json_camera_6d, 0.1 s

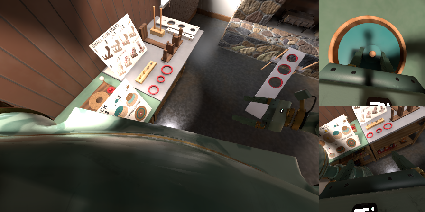R 339 7 437, -63 -25 74, 67 -65 36, 110. L -574 491 498, -52 36 78, -4 -92 40, 47. Base. Camera 737, 0 -40 -92
{"right": {"position": [0.339, 0.007, 0.437], "rotation": [-0.390, -0.720, -0.573, 0.671, -0.649, 0.358], "gripper": 0.110}, "left": {"position": [-0.574, 0.491, 0.498], "rotation": [-0.856, -0.175, -0.487, -0.037, -0.918, 0.395], "gripper": 0.047}, "base": [0.000, 0.000, 0.000]}

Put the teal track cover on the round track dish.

{"right": {"position": [0.339, 0.007, 0.437], "rotation": [-0.390, -0.720, -0.573, 0.671, -0.649, 0.358], "gripper": 0.110}, "left": {"position": [-0.575, 0.493, 0.502], "rotation": [-0.855, -0.175, -0.488, -0.037, -0.918, 0.396], "gripper": 0.037}, "base": [0.000, 0.000, 0.000]}
